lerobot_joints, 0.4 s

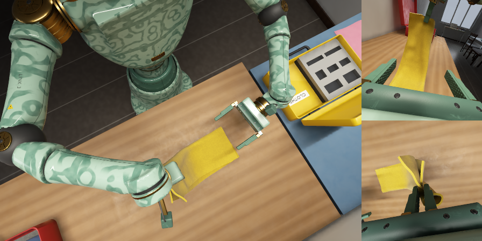R joints 100 36 -86 86 122 -108 -95, 569 -193 259, 13 4 -99, 0 -100 -4, 12. L joints 53 35 -55 80 147 -61 114, 541 60 182, 8 -98 -20, -100 -9 0, 110. Torso joints 323. Base. Camera 545 -128 874, -17 10 -98, 51 86 -1
{"right_j1.pos": 100.1, "right_j2.pos": 36.2, "right_j3.pos": -85.8, "right_j4.pos": 86.2, "right_j5.pos": 122.2, "right_j6.pos": -108.5, "right_j7.pos": -94.9, "right_grip.pos": 11, "left_j1.pos": 53.1, "left_j2.pos": 35.4, "left_j3.pos": -54.7, "left_j4.pos": 80.1, "left_j5.pos": 147.2, "left_j6.pos": -60.8, "left_j7.pos": 114.1, "left_grip.pos": 100, "t1.pos": 322.8, "forward.pos": 0.0, "left.pos": 0.0, "turn_left.pos": 0.0}

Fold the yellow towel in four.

{"right_j1.pos": 108.7, "right_j2.pos": 39.5, "right_j3.pos": -88.3, "right_j4.pos": 90.3, "right_j5.pos": 126.0, "right_j6.pos": -109.6, "right_j7.pos": -84.0, "right_grip.pos": 6, "left_j1.pos": 53.1, "left_j2.pos": 35.4, "left_j3.pos": -54.7, "left_j4.pos": 80.2, "left_j5.pos": 147.2, "left_j6.pos": -60.7, "left_j7.pos": 114.2, "left_grip.pos": 100, "t1.pos": 322.5, "forward.pos": 0.0, "left.pos": 0.0, "turn_left.pos": 0.0}
